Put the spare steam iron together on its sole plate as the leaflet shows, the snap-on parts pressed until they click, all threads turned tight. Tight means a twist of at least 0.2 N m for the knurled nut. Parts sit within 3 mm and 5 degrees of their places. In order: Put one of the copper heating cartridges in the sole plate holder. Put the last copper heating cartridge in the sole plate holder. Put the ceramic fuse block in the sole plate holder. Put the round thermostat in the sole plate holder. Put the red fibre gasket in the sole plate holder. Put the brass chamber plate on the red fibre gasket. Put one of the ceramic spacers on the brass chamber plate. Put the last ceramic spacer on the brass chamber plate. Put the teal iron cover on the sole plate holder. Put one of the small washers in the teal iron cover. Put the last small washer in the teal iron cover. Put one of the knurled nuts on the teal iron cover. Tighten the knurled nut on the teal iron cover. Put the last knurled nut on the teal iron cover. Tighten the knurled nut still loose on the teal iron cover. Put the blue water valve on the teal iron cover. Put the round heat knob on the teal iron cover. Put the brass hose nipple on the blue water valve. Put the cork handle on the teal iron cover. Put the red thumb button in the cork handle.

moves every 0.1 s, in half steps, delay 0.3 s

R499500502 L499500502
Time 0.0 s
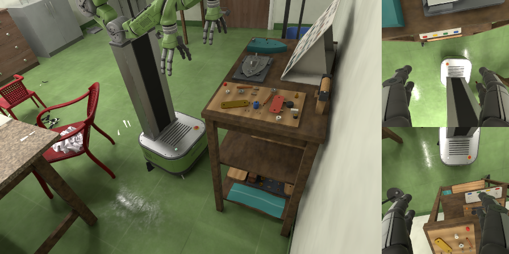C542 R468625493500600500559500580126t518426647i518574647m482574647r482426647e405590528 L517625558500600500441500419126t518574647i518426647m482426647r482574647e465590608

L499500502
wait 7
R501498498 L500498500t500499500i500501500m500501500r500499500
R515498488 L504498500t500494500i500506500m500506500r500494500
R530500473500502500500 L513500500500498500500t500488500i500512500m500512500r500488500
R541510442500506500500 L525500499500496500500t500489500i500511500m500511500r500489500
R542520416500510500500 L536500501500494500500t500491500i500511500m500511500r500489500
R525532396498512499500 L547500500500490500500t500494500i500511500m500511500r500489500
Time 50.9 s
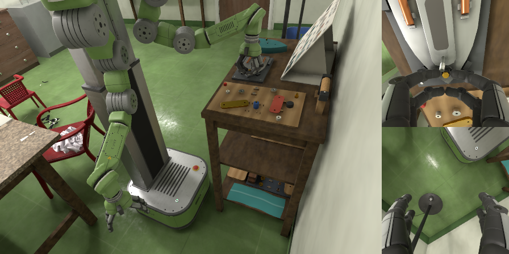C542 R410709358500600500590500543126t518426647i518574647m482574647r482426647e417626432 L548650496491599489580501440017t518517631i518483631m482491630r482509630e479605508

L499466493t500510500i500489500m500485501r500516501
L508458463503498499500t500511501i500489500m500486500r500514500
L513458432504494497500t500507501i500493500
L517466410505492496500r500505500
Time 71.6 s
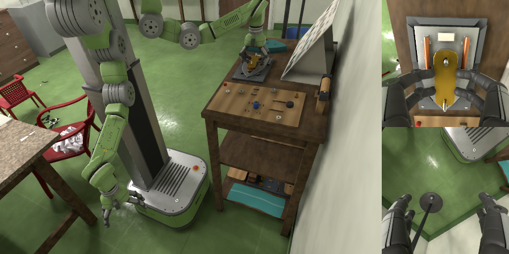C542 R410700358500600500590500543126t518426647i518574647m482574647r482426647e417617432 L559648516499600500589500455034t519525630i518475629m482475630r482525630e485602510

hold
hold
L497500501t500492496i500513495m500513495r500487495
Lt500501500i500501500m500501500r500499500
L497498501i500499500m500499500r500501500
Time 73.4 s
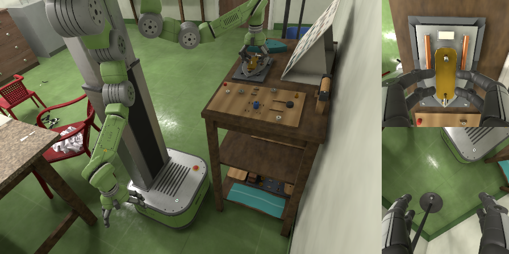C542 R410700358500600500590500543126t518426647i518574647m482574647r482426647e417617432 L559645515500600500589500454032t518524630i518476630m482476630r482524630e484601510

Re500502500 L461482401500510500500t500497500m500502500e473486482
L468492396499510502500t500499500i500504499m500504499r500497499e482490482
L474498394499510502500t500494496i500513494m500513494r500488494e495496479
L479502392499510502500t500499499i500502499m500502499r500498499e505502478
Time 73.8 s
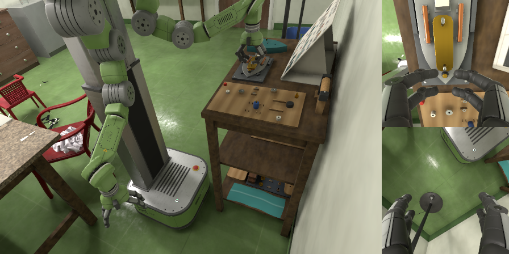C542 R410700358500600500590500543126t518426647i518574647m482574647r482426647e417617432 L552638500500600501586500449025t518521630i518480630m482480630r482520630e479598507

L485502393497510501500t500500501i500496502m500496502r500503502
L491504392497510501500
L496506390498510499500i500496502
L503508389498510499500
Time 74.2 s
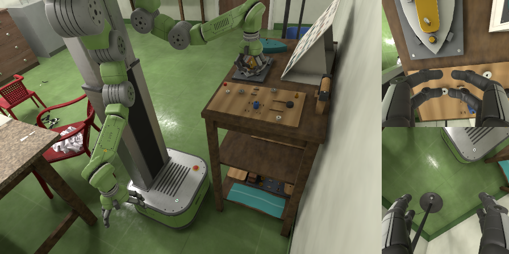C542 R410700358500600500590500543126t518426647i518574647m482574647r482426647e417617432 L547638477500600501582501443015t518517628i518487628m482487628r482514628e477597503

L509508392498510499500
L515510393498510499500
L519510393498510499500
L524512393496510500500
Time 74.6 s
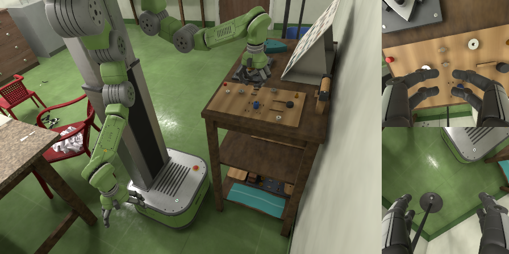C542 R410700358500600500590500543126t518426647i518574647m482574647r482426647e417617432 L547640454500600501578501437022t518519630i518481630m482481631r482519630e483598495

L529512396496510498500
L535514403496510498500
L536514413496510498500
L530514437496506498500
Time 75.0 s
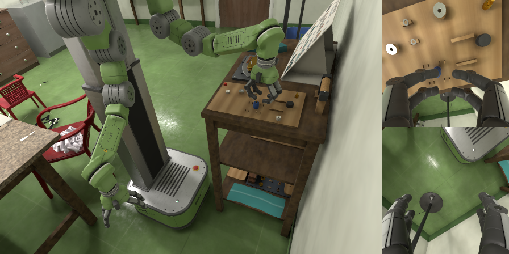C542 R410700358500600500590500544126t518426647i518574647m482574647r482426647e417617432 L551643431499600501573502432022t518519630i518481631m482481631r482519630e493596481

L521512459
L511506483
L504500497
hold
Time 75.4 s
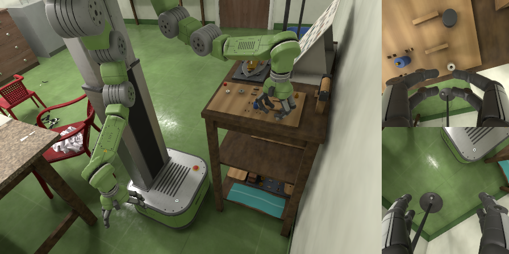C542 R410700358500600500590500543126t518426647i518574647m482574647r482426647e417617432 L558646415499600502569502428022t518519630i518481631m482481631r482519630e503591468

hold
hold
L499500502
L499500502
